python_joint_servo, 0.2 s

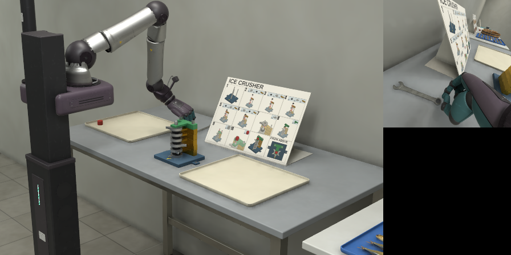R joints 13 67 23 103 65 -55 10, 573 -55 54, 42 6 -90, 14 -99 0, 0, tips 21 43 105, 20 51 122, 7 45 63, -10 43 56, -22 42 51. Torso joints 861. Base. Camera -1142 -1862 813, 66 69 -30, 72 -69 0
arm.servo_j([0.228, 1.161, 0.395, 1.795, 1.142, -0.955, 0.169])
arm.gripper.move(0.000)
arm.move_thumb(0.021, 0.043, 0.105)
arm.move_index(0.020, 0.051, 0.122)
arm.move_middle(0.007, 0.045, 0.063)
arm.move_ring(-0.010, 0.043, 0.056)
arm.move_little(-0.022, 0.042, 0.051)
torso.move(0.861)
base.move(0.000, 0.000, 0.000)

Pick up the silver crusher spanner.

arm.servo_j([0.228, 1.161, 0.395, 1.794, 1.143, -0.954, 0.168])
arm.gripper.move(0.047)
arm.move_thumb(0.017, 0.000, 0.125)
arm.move_index(0.017, 0.096, 0.127)
arm.move_middle(0.007, 0.044, 0.070)
arm.move_ring(-0.010, 0.043, 0.060)
arm.move_little(-0.022, 0.041, 0.053)
